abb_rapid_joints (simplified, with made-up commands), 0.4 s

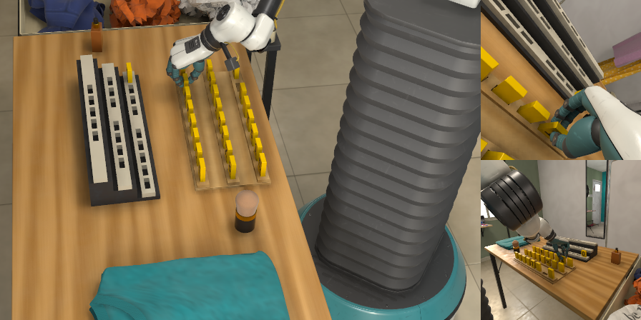R joints -30 37 98 -9 -63 70, 235 -522 54, -19 -17 -97, 65 -76 0, 7, tips 15 35 124, 24 57 126, 6 56 125, -10 40 63, -21 40 58. Torso joints 448. Base. Camera 1541 267 1322, -64 -30 -71, -48 87 6
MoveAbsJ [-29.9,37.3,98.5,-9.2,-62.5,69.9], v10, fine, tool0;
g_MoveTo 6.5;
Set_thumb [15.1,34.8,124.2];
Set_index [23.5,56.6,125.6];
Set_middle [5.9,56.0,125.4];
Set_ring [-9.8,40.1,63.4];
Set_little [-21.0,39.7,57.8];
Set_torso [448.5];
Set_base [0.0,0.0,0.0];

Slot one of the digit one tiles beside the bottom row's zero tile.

MoveAbsJ [-32.3,41.4,102.9,-6.4,-65.3,72.0], v60, fine, tool0;
g_MoveTo 0.0;
Set_thumb [16.9,48.2,119.7];
Set_index [22.6,49.9,122.9];
Set_middle [5.8,49.5,122.5];
Set_ring [-9.8,40.1,59.3];
Set_little [-21.0,39.9,55.0];
Set_base [0.0,0.1,0.0];
